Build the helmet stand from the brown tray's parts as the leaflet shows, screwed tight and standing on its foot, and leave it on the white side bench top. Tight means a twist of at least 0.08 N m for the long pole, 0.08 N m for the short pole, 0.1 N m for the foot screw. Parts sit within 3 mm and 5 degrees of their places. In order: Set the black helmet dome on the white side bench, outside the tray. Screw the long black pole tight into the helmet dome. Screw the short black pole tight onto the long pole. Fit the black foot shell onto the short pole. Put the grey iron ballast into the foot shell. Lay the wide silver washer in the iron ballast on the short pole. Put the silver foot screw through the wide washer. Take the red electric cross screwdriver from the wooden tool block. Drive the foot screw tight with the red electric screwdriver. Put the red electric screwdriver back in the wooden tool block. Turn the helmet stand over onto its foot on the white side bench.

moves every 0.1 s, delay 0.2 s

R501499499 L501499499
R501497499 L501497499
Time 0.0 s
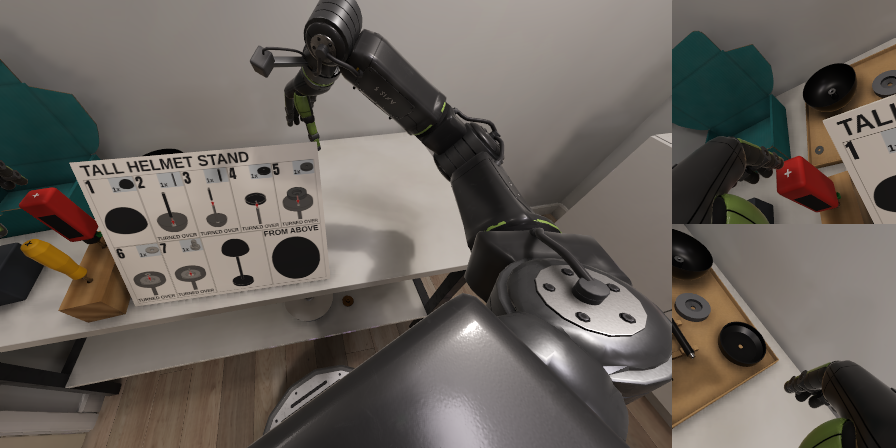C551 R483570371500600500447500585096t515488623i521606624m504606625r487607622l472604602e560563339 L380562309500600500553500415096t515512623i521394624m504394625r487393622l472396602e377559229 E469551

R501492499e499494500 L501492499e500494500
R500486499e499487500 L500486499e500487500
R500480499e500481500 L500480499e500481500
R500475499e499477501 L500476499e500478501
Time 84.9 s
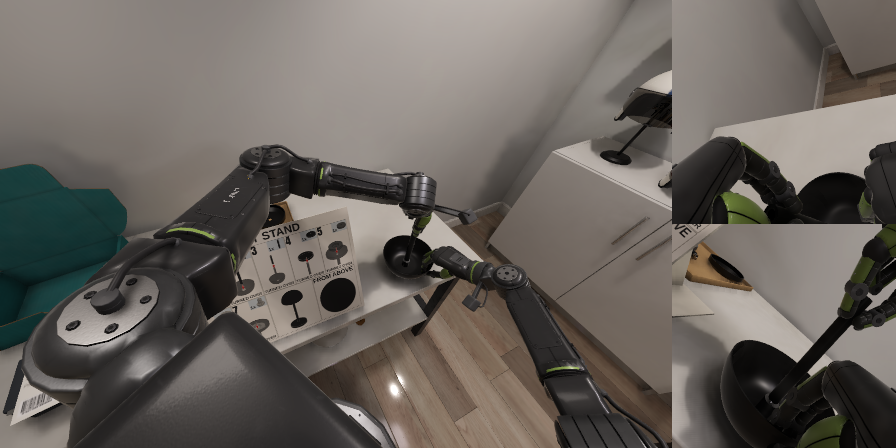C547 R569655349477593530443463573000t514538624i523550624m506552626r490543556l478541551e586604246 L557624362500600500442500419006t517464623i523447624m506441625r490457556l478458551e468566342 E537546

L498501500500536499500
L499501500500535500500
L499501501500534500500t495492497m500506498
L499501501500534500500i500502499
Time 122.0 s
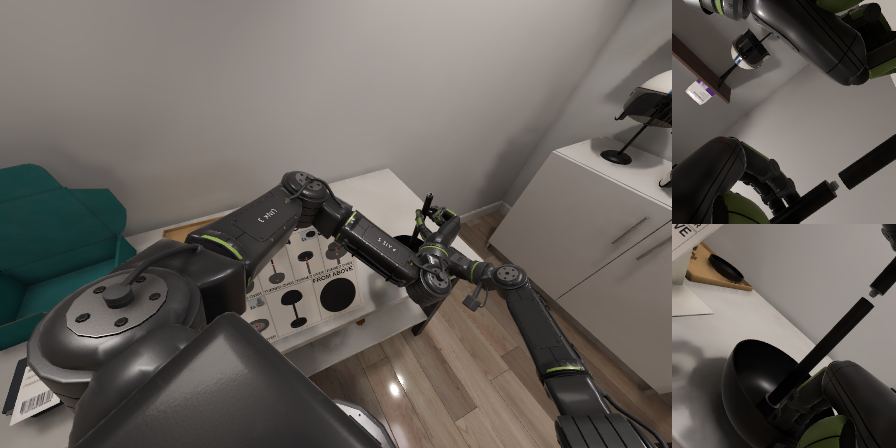C547 R569655349477593529443463573000t514538624i523550625m507552626r490543556l478541551e586604246 L558606361474500597403501474010t516467624i524443625m506443625r490457556l478458551e483576337 E537546

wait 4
L500500503499500502500
L500500506497500503500
L500500505498500502500
Rt503512495m499495497 L500501501t500487496i498506498m500506498
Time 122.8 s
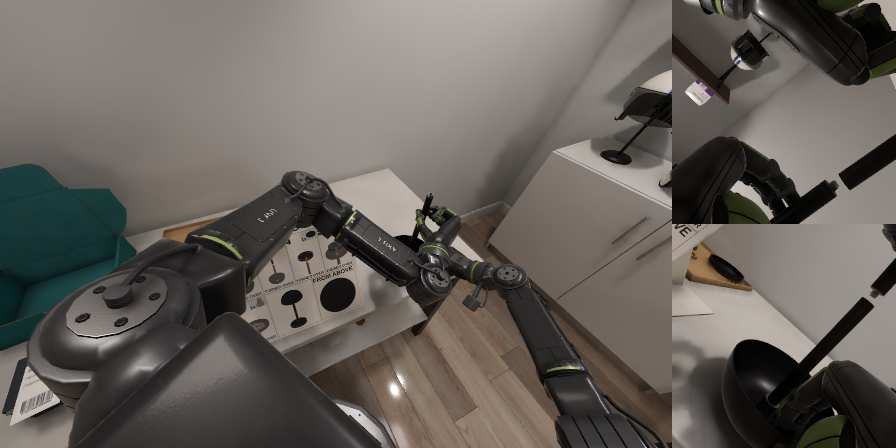C547 R569655349477593529443463573000t514538624i523550625m507552626r490543556l478541551e586604246 L558606361474500597403499474009t516467624i524443625m506443625r490457556l478458551e483576337 E537546

L499503499
L499502498
L499502498
L500501499
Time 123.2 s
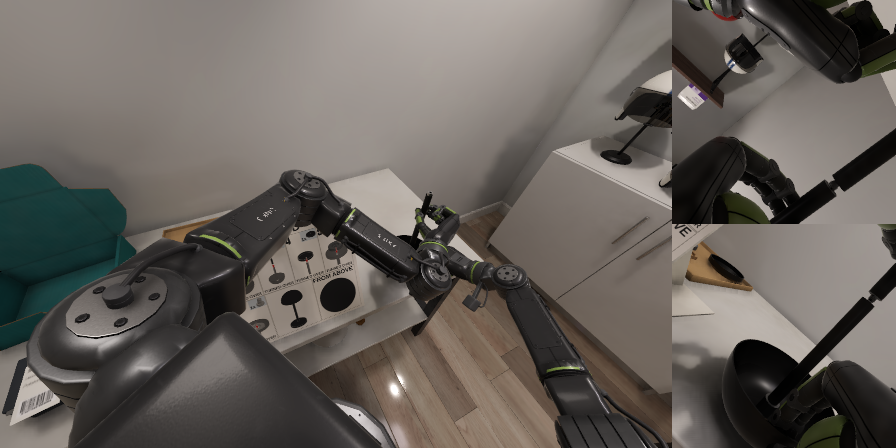C547 R569655349477593529443463573000t515538624i523550625m507552626r490543556l478541551e586604246 L558607363474502597403497474010t516467624i523443625m507443625r490457556l478458551e483576337 E537546

hold
hold
hold
Lt501494498i500503499m499503498
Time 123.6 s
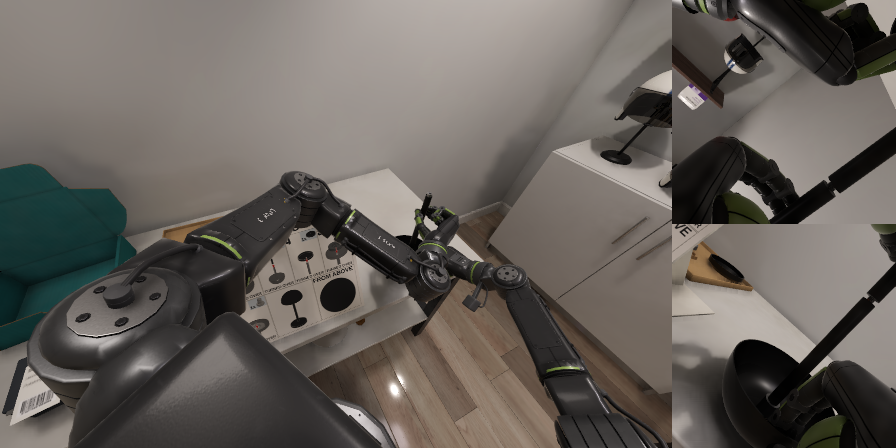C547 R569655349477593529443463573000t515538624i523550625m507552626r490543556l478541551e586604246 L558608363474502597403497474009t515467624i523443625m507443625r490457556l478458551e483576337 E537546

Lt501500500i500501500m500501500
Lt500502500i500498500m500498500
Lt500504500i500495500m501495500
Lt500507500i500490500m500489500r500501502l500501501
Li500492500m500491500r500500504l501503503
Lt500502500m499495500r500501504l500501504
Li501499500l500501503
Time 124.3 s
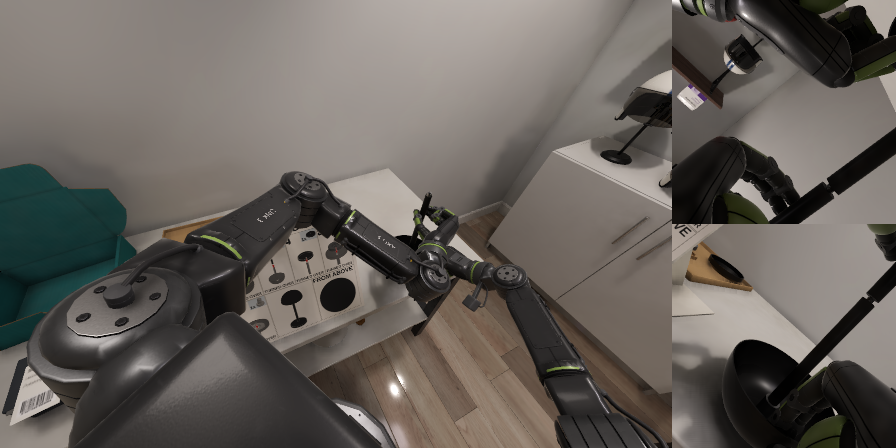C547 R569655349477593529443463573000t515538624i523550625m507552625r490543556l478541551e586604246 L558608363474502597403497474020t515472624i523437625m507437625r490457557l478458551e483576337 E537546

L500495499497500499500t500503500i501496500m500496500r500503504l501501505
L500488499490500498500r500502504
L499482500486499497500i500497500l501500504
L499480500484499496500r500500502
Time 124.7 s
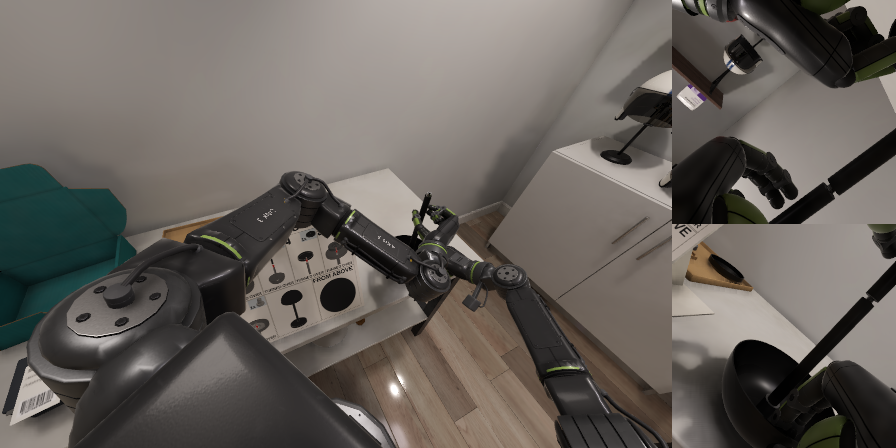C547 R569655349477593529443463573000t515538624i523550625m507552625r490543556l478541551e586604246 L558608363475503597403497475029t515475624i524432625m506431625r490459561l478461556e482576337 E537546

L499481499483499495500r500500502
L499480500483499495500
L500483500483500495500e491487505
L500490500483500495500
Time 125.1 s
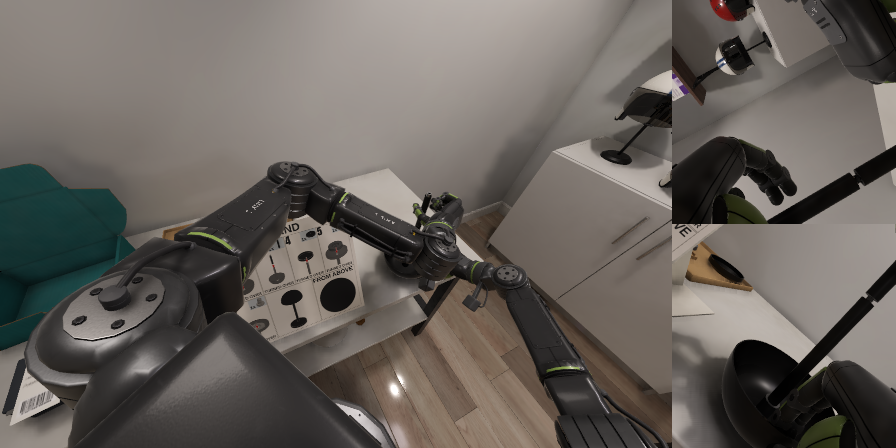C547 R569655349477593529443463573000t515538624i523550625m507552625r490543556l478541551e586604246 L558602363474527593403497474034t515478624i524429625m507428625r490460565l479461560e478572339 E537546

Rt502512497 L499494500483500495500
L499496500483500496500
L499496501483499496500
L499496501483499495500
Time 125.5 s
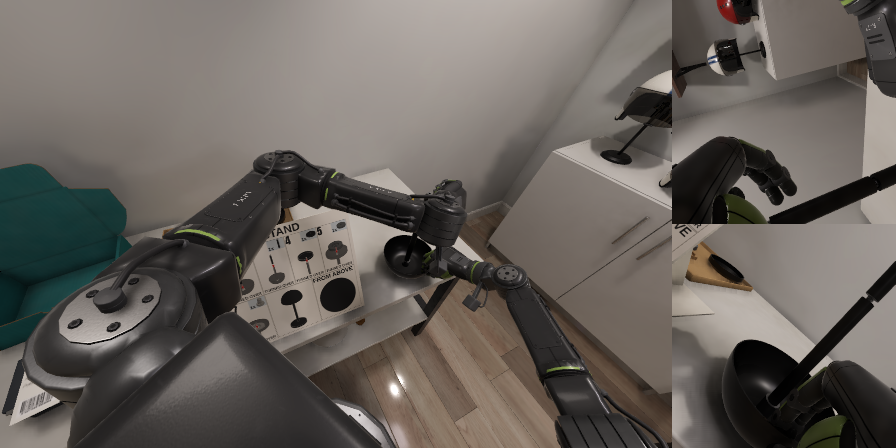C547 R569655349477593529443463573000t515538624i523550625m507552625r490543556l478541551e586604246 L558598363477551583403498475034t515478624i524429625m507428625r490460566l479461560e474568341 E537546

L499497501483500495500
L499497502483500495500
L499497502483499495500
L499497502483499495500
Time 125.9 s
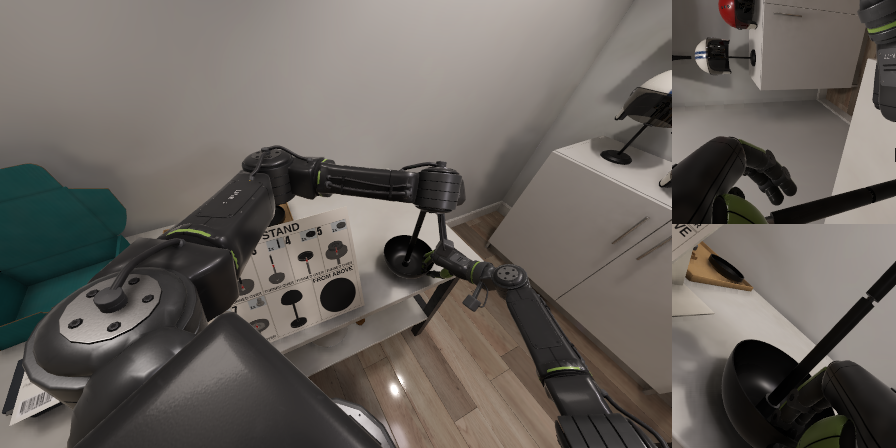C547 R569655349477593529443463573000t515538624i523550625m507552626r490543556l478541551e586604246 L558598363481572567403498475034t515478624i524429625m507428625r490460566l479461560e470567342 E537546

L499497501484500495500
L499497501484500495500
L499497502483499495500
L499497502483499495500
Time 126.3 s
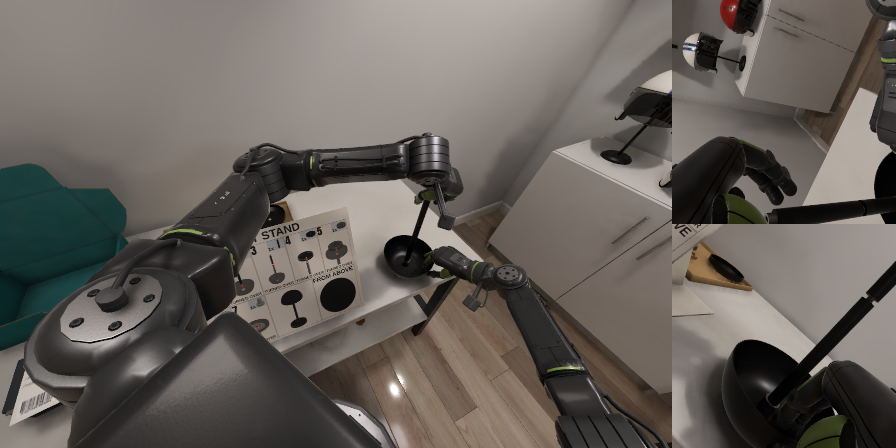C547 R569654349477593529443463573000t515538624i523550625m507552626r490543556l478541551e586604246 L558598363487587547403499475034t515478624i524429625m507428625r490460566l479461560e466567342 E537546

L499498501483500495500
L499498502483500495500
L499498502484500495500e498500500
L499498502485499495500
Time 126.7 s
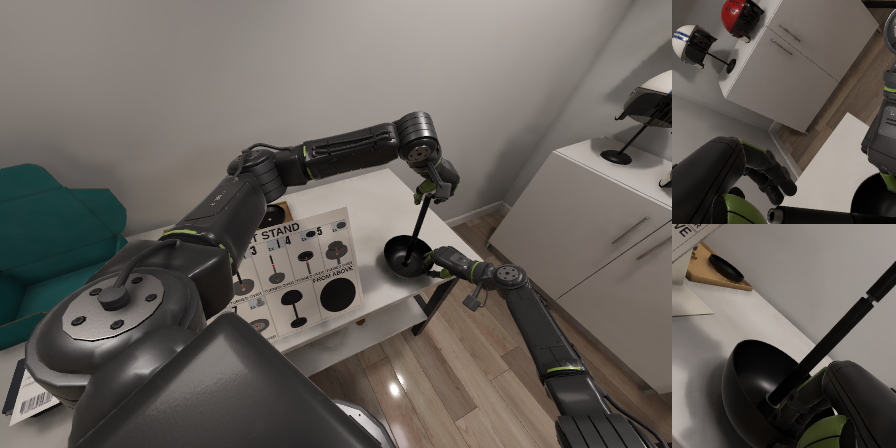C547 R569654349477593529443463573000t515538624i523550625m507552626r490543556l478541551e586604246 L558598364493597523403499475034t515478624i524429625m507428625r490460566l479461560e464568342 E537546

L500498501489499496500
L500499499494500499500
hold
hold
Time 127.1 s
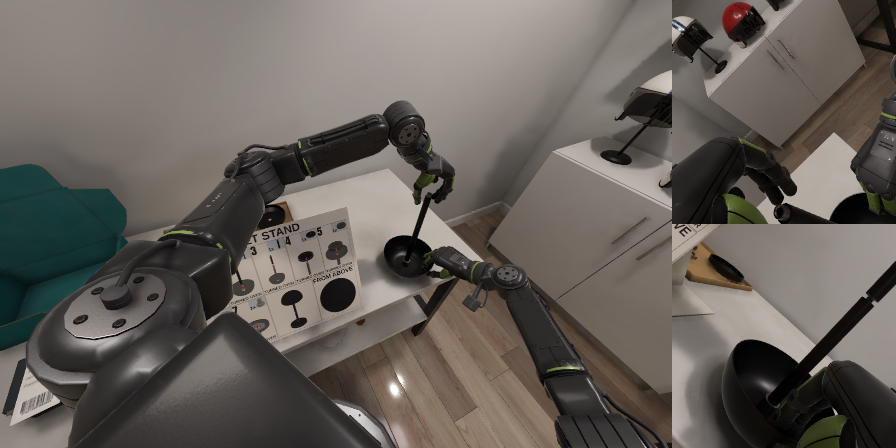C547 R569655349477593529443463573000t515538624i523550625m507552626r490543556l478541551e586604246 L558598364500600502403501474034t515478624i524429625m507428625r490460566l479461560e463568342 E537546

hold
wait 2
L499500498
hold
Rt501512496m499496498
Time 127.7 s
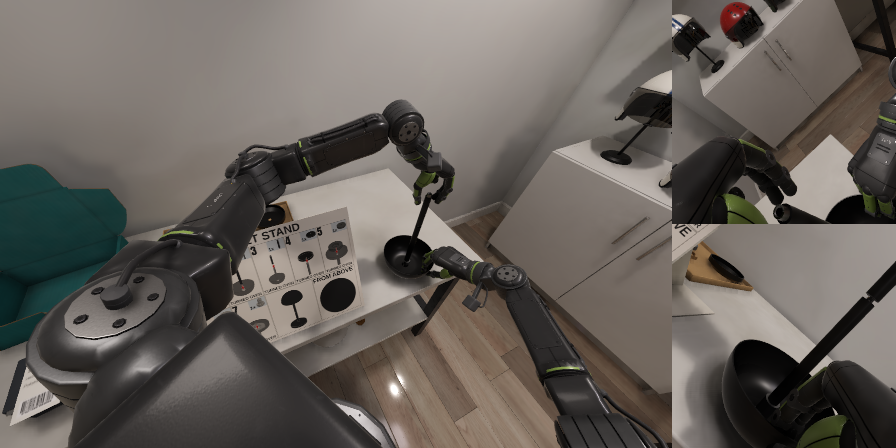C547 R569655349477593529443463573000t515538624i523550625m507552626r490543556l478541551e586604246 L558598364500600500403500474034t515478624i524429625m507428625r490460566l479461560e463568342 E537546

hold
hold
L500501495t500495500i500505500m500505500
L500503493500498500500t500489500i500511500m500511500
L500503494500487500500t500488500i500512500m500512500
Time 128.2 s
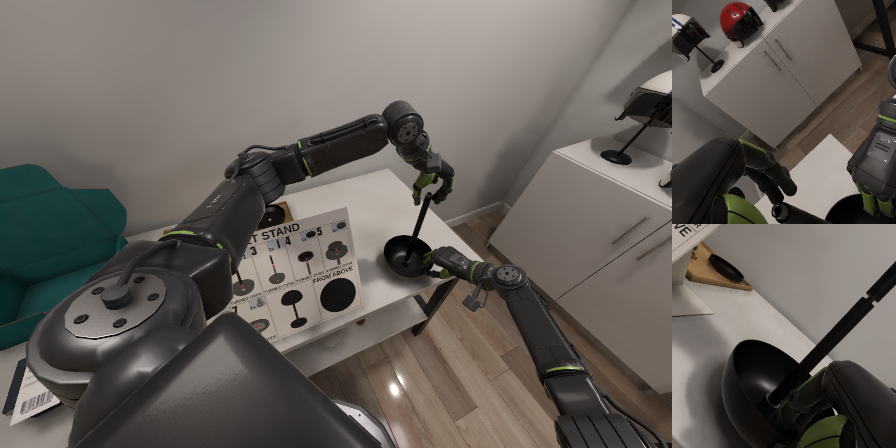C547 R569655349477593529443463573000t514538624i523550625m507552626r490543556l478541551e586604246 L557598364500600500403500474034t515478624i524429625m507429625r490460566l479461560e463569342 E537546

L500500497500477500500t500498499i500502499m500502499
L500499498500481500500t501493498i499504499m499504498r500499498l500500498
L501498498t500498500i500502500m500502500r500499500l500500499
L500498498501499500500t501493498i499505499m500505499r500500499l500500499
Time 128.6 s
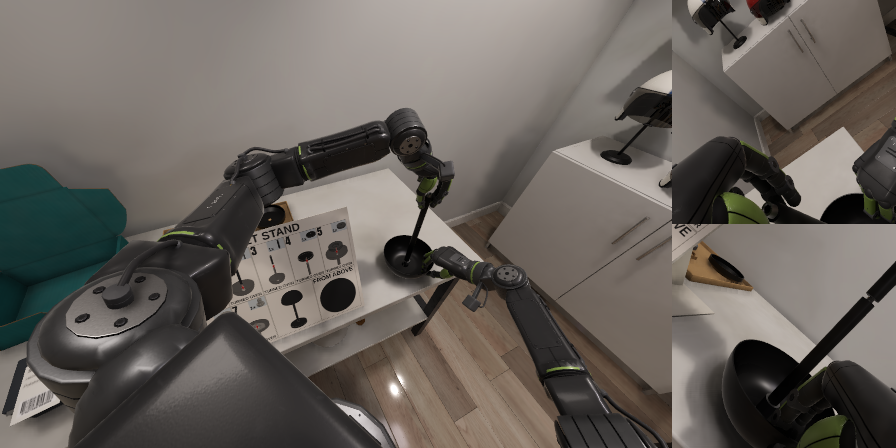C547 R569655349477593529443463573000t514538624i523550625m507552626r490543556l478541551e586604246 L557599362500600500411500454015t515468624i524439625m507438625r490460566l479461560e462569342 E537546

Lt501489497i499506498m500507498r500500497l500500497
L500499499t501488496i499506498m499507497l501500497
Lt501491497i500504499m499506498r500500497
L500499498500503500500t501493498i500502500m500505498r500500497l501499498
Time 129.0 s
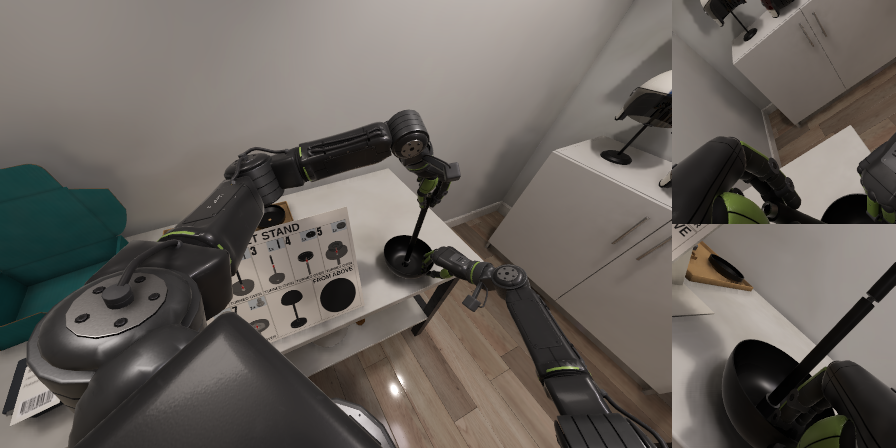C547 R569655349477593529443463573000t514538624i523550625m507552626r490543556l478541551e586604246 L557599362500600500412500452009t515465624i523443624m506441625r490460563l478461557e462569342 E537546

L500499498500520500500l500499498
L499499499500538500500r500499497l500500498
L499499499500547500500t499492498i499503499r500499497l500500498
L499499499500549500500t498491497l500499498
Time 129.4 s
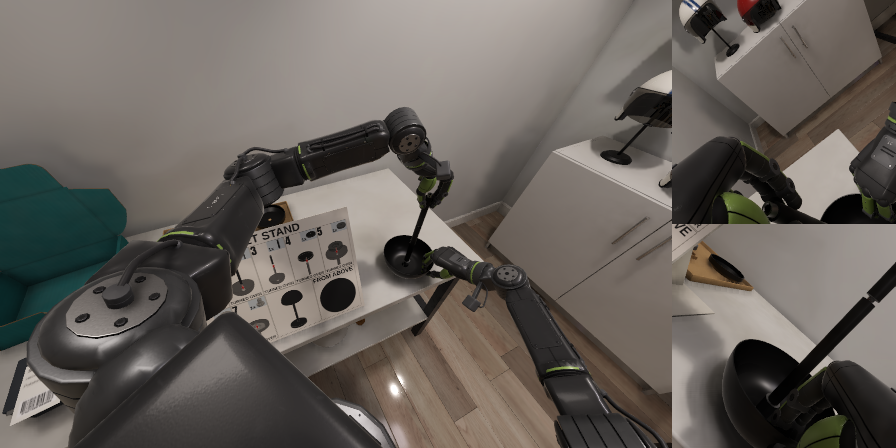C547 R569655349477593529443463573000t514538624i523550625m507552626r490543556l478541551e586604246 L557599362500600500405500470009t517465624i524443625m506441625r490460560l479460554e462569342 E537546

L500499499501549500500t498489496i499504498m499506497r500499498
L500499499501548500500l500499499
L500499499501546500500r500499499l500499499
L499498500501543500500
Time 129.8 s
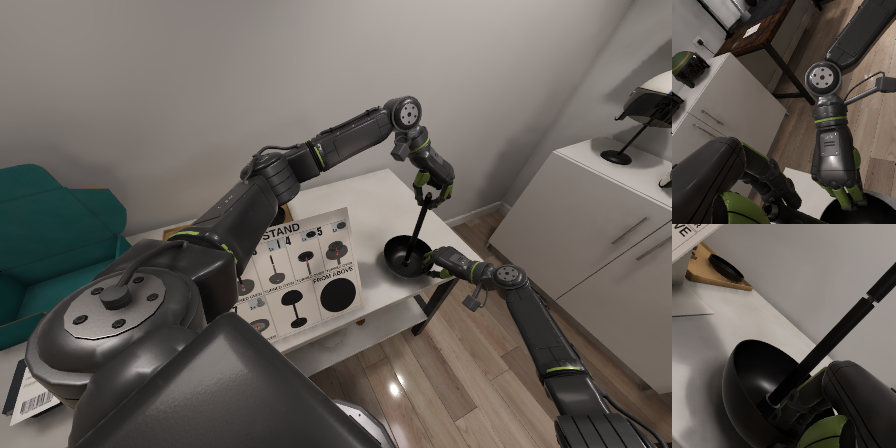C547 R569655349477593529443463573000t514538624i523550625m507552626r490543556l478541551e586604246 L557599362500600500408500540008t516465623i523443625m506441625r490458557l478459552e470569341 E537546

L499498499501531500500t499495499i500502500m500503499
L499498498501515500500t500501500i500499500m501500500l500501501
Lt500503500i500498500m500498500r500501500
Lt500504500i500496500m500496500
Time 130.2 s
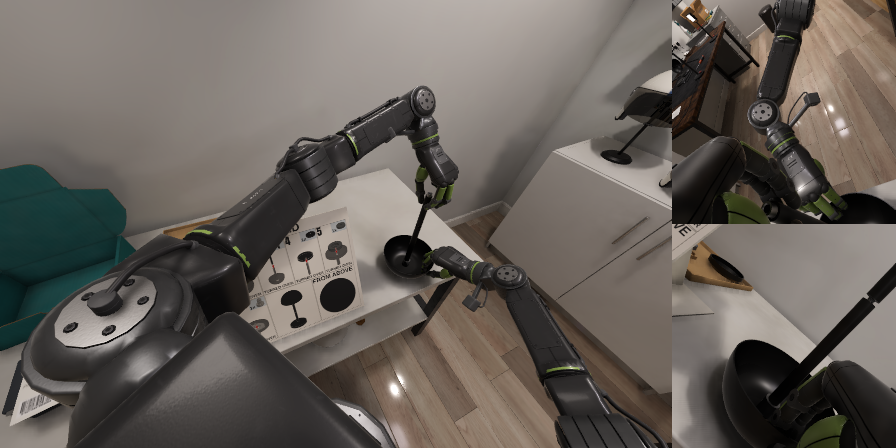C547 R569655349477593529443463573000t514538624i523550625m507552626r490543556l478541551e586604245 L557599362501600500441501581008t516465624i524442625m506441625r490458556l478458551e488562338 E537546

L499499498500489501500
L500499498500472500500i500497500m500497500r500500502l501500501e468514509
L499500498500461500500t499502500i500497500m500498500r500500504
L499499497499454499500r500501503l501501505
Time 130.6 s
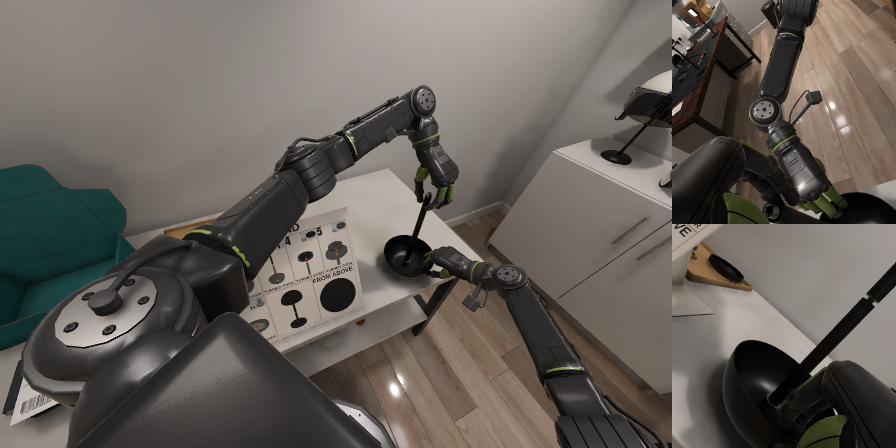C547 R569655349477593529443463573000t514538624i523551625m507552626r490543556l478541551e586604245 L557599362500600500433500575016t517469624i524439625m506437625r490459557l478459552e487563338 E537546

L500499497500450499500t499502501i500498501r500501506e458510505
L501499497500450499500
L501499497499452499500i500499500m501499500r500500504l500500502
L501499497499452499500l500500502
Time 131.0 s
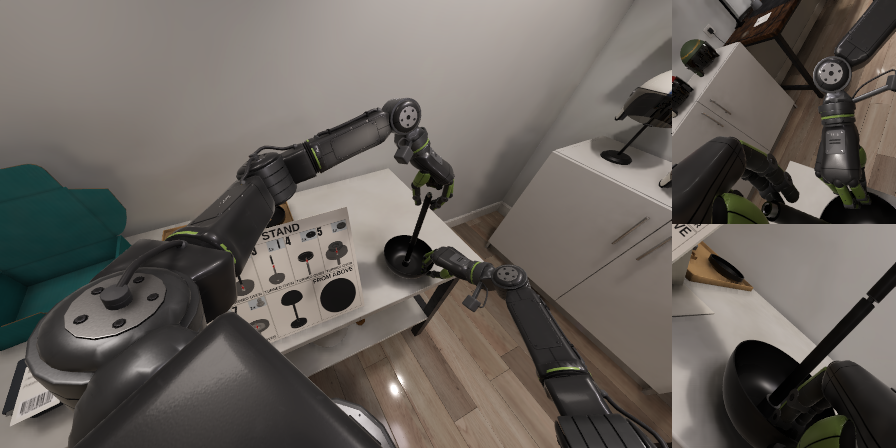C547 R569655349477593529443463573000t514538624i523550625m507552626r490543556l478541551e586604245 L557599362499600501401499516021t516471624i524435625m506435625r490460563l479460557e468569342 E537546

L501499498500452500500
L502498498500451500500r500500501
L502498499500447500500l500501501
L502499500500444500500
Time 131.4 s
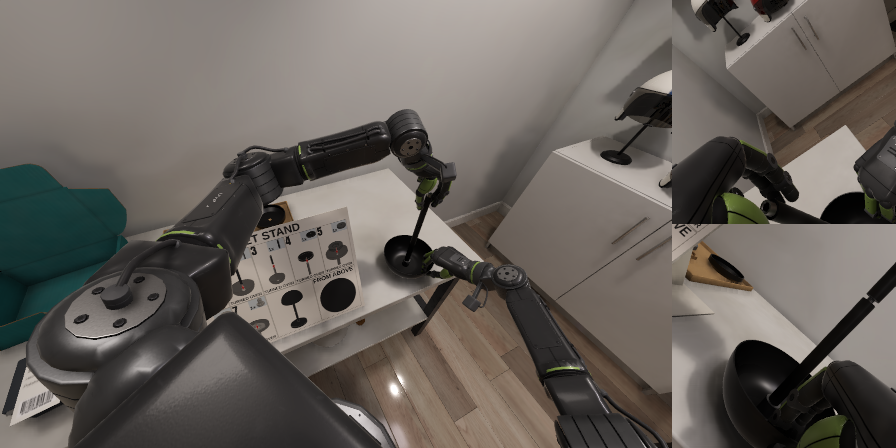C547 R569655349477593529443463573000t514538624i523550625m507552626r490543556l478541551e586604246 L557599362500600500415500448022t515472625i524435625m507435625r490460565l479460559e462569342 E537546

L501499500500443500500
L501498500500443500500
L500498500500447501500
L500499499500450501500e547490486
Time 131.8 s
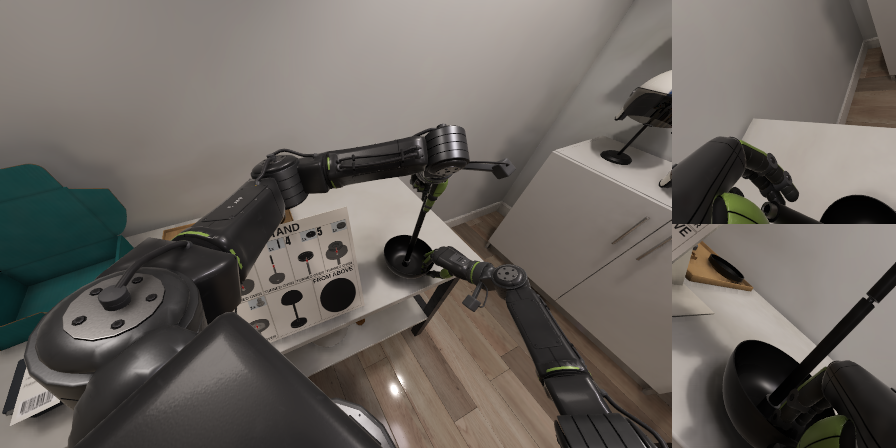C547 R569655349477593529443463573000t514538624i523550625m507552626r490543556l478541551e586604246 L558599363501600500479500402022t515472625i524435625m507435625r491460566l478461560e475569341 E537546

L499500498499450502500e541463489
L498499499499448502500e540445487
Re500499502 L497497501500449501500t500494499i500504500m500504500e541451480
L498496501501455500500e539470475
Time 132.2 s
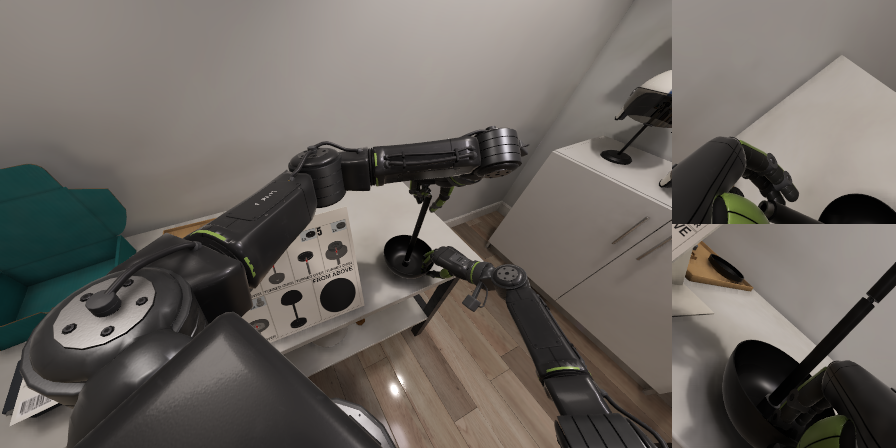C547 R569655349477593529443463573000t514538624i523550625m507552626r490543556l478541551e586604246 L558600363500600499551499414022t515472625i524435625m507435625r491460566l478461560e493563336 E537546

L498497500501460500500t500495500i500504500m500504500e538481471
L498498499500470500500t500497500i500504500m500504500
L499497499500486499500t500499500i500501500m499501500e516499486
Lt500493498i499502499m499502499r500500498l500499498
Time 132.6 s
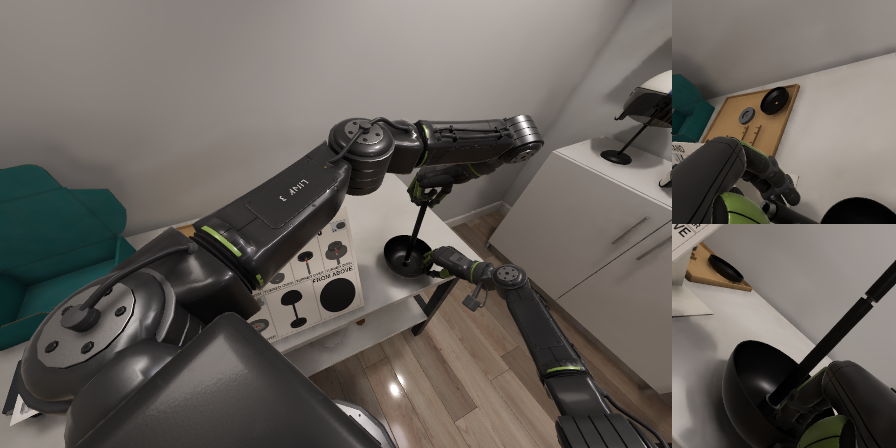C547 R569654349477593530443463573000t514538624i523551625m507552626r490543556l478541551e586604246 L557599363500600500593500462013t515467624i524439625m507439625r491460566l478461560e509547327 E537546

Lt501488495i499504498m499505497r500500497l501500497
Lm500506497l501499497
Lt501490497i500504499m500508497r500500497l501499497
Lr500500497
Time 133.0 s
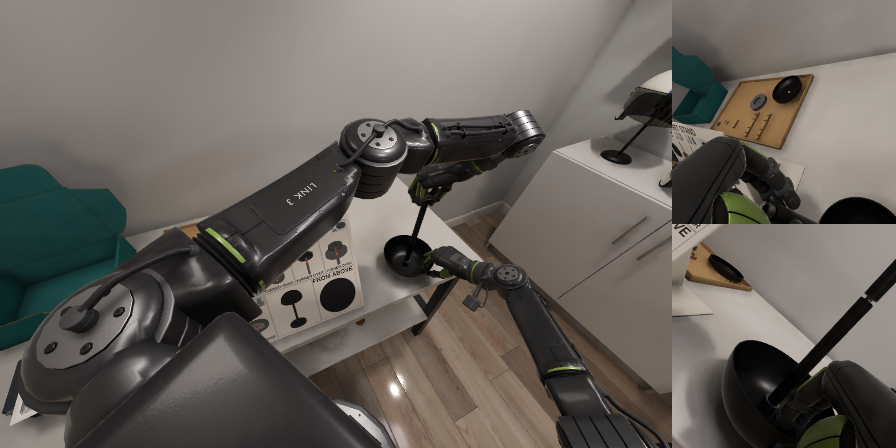C547 R569654349477593530443463573000t514538624i523551625m507553626r490543556l478541551e586604246 L558599363500600500595500468008t516464623i523443624m506439625r491460564l479461557e512546324 E537546

L497498499t500490497l500500498
Lm500508497r499500497l500500498
Lt499494498i500499500m500506497l500500498
L498499498r500499497l500499498
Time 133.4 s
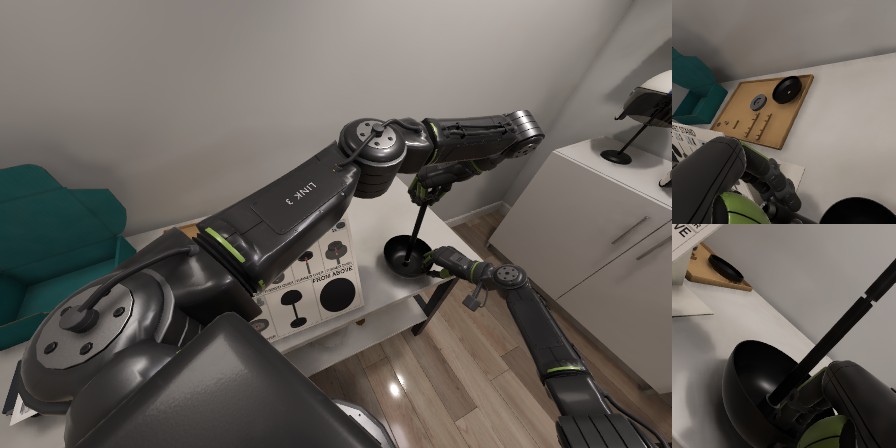C547 R569654349477593530443463573000t514538624i523551625m507553626r490543556l478541551e586604246 L557599363500600500595500468007t516464623i523445624m506439625r491460561l479460554e512546324 E537546

Lm500506498l500499498
L498499499500502500500i500501500r500499498
L499499499500516500500
L499499498500532500500
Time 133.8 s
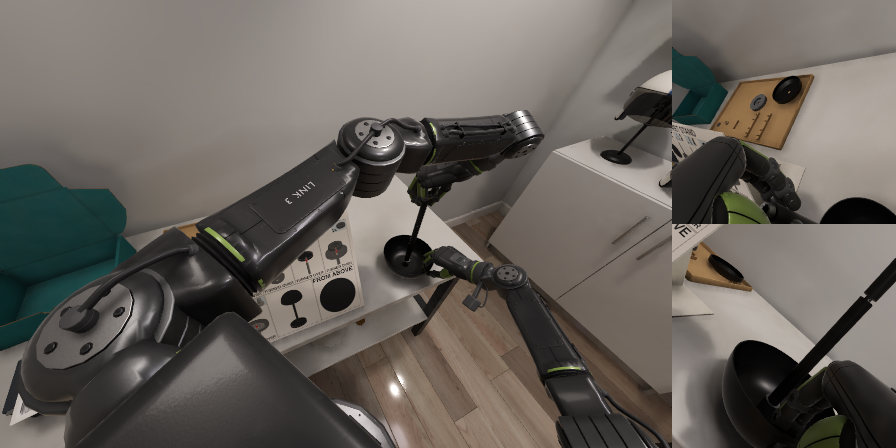C547 R569654349477593529443463573000t514538624i523551625m507553626r490543556l478541551e586604246 L557599363500600500595500468008t516464624i523444624m507439625r490459557l479459552e511546324 E537546

L498500498500541500500t499492498r500498499l500499499e467484521
L498500498500548500500
L498500498500554500500t498490497i499502499m499506497
L499500497499556500500t498489496m499507497r499499500e453491519
